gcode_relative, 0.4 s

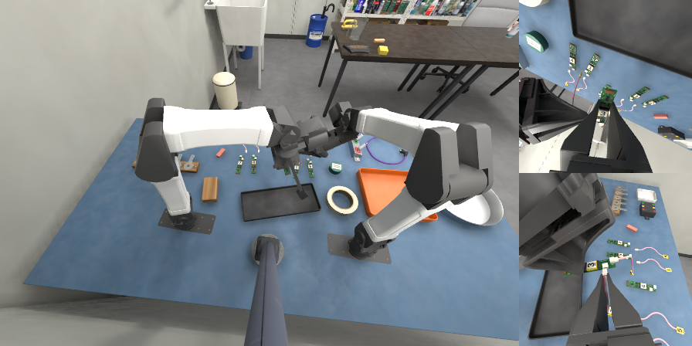R 311 -44 157, -13 77 -62, 91 34 23, 7. L 257 -26 141, 56 -1 -83, -29 93 -20, 19. Camera -92 11 631, 53 8 -84, 15 -99 0

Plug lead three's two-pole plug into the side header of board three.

T1 G91 G1 X-2.2 Y5.7 Z-6.1 A-0.6 B0.4 C-0.3 S0.0
T2 G91 G1 X-1.3 Y3.6 Z-1.2 A0.9 B0.3 C0.1 S8.7
